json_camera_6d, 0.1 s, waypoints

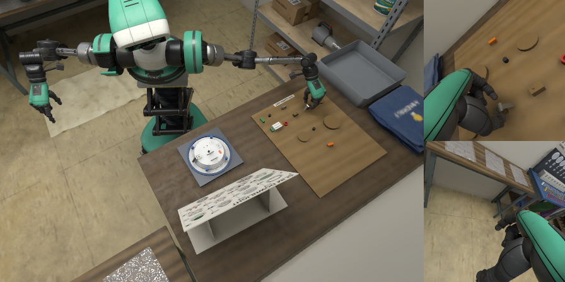R -663 -126 1085, 3 50 87, 2 87 -50, 55, tips 15 -1 125, 15 94 125, 6 43 74, -10 40 66, -22 39 60. L 484 -184 1268, 3 50 87, -50 -74 45, 15, tips 15 -26 124, 15 -68 125, 6 -44 74, -10 -40 66, -22 -39 60. Base. Camera 1870, -3 -50 -87
{"right": {"position": [-0.663, -0.126, 1.085], "rotation": [0.999, -0.030, -0.018, 0.017, 0.865, -0.501], "gripper": 0.055, "thumb": [0.015, -0.001, 0.125], "index": [0.015, 0.094, 0.125], "middle": [0.006, 0.043, 0.074], "ring": [-0.010, 0.040, 0.066], "little": [-0.022, 0.039, 0.060]}, "left": {"position": [0.484, -0.184, 1.268], "rotation": [-0.864, 0.449, -0.227, -0.502, -0.741, 0.447], "gripper": 0.015, "thumb": [0.015, -0.026, 0.124], "index": [0.015, -0.068, 0.125], "middle": [0.006, -0.044, 0.074], "ring": [-0.010, -0.040, 0.066], "little": [-0.022, -0.039, 0.060]}, "base": [0.000, 0.000, 0.000]}

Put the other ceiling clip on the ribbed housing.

{"right": {"position": [-0.663, -0.127, 1.085], "rotation": [0.999, -0.031, -0.032, 0.011, 0.869, -0.494], "gripper": 0.054, "thumb": [0.015, -0.001, 0.125], "index": [0.015, 0.094, 0.126], "middle": [0.006, 0.043, 0.075], "ring": [-0.010, 0.040, 0.067], "little": [-0.021, 0.039, 0.060]}, "left": {"position": [0.484, -0.179, 1.274], "rotation": [-0.864, 0.449, -0.227, -0.502, -0.741, 0.447], "gripper": 0.015, "thumb": [0.015, -0.026, 0.124], "index": [0.015, -0.068, 0.125], "middle": [0.006, -0.044, 0.073], "ring": [-0.010, -0.040, 0.066], "little": [-0.021, -0.039, 0.060]}, "base": [0.000, 0.000, 0.000]}
